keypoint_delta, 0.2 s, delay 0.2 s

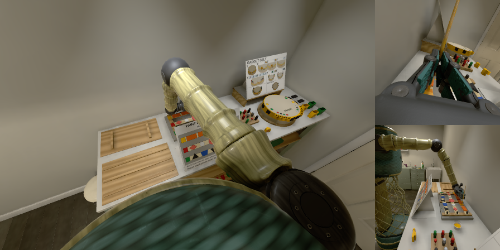R 89 692 828, 93 0 38, 38 0 -93, 7. Base. Head -27 50. Camera 822, 0 76 65, 100 0 0

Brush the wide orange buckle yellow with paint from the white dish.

R496500509504501492498501505 B500500500
